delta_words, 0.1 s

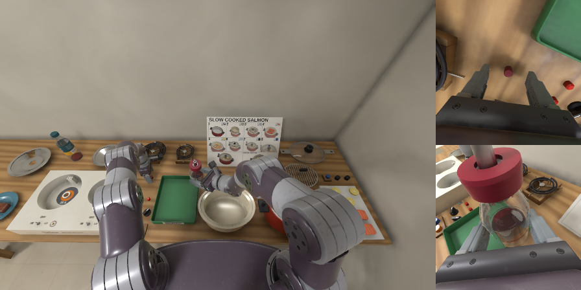R -95 728 442, -74 46 50, 56 0 83, 69. L -381 861 525, 0 100 0, 20 0 -98, 67. Base. Head 0 49. Camera 890, 0 75 66, 100 0 0

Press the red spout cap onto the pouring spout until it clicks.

R up 1 tipaway 0 close 11 L down 14 tipaway 0 B500500500
